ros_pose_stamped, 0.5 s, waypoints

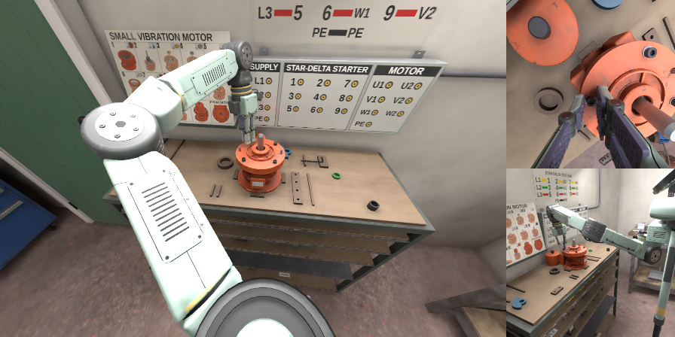R 749 112 160, -12 -12 -99, -59 -79 16, 16. Base. Head 9 43. Camera 238 13 495, 72 11 -68, 15 -99 0
pose: {position: {x: 0.7485, y: 0.1124, z: 0.1597}, orientation: {x: 0.946, y: -0.312, z: -0.037, w: 0.074}}
gripper: {position: 0.0161}
base: {forward: 0.0000, left: 0.0000, turn_left: 0.000}
head: {pan: 0.153, tilt: 0.754}

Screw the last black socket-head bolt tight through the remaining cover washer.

pose: {position: {x: 0.7470, y: 0.1124, z: 0.1595}, orientation: {x: 0.965, y: 0.251, z: -0.070, w: 0.042}}
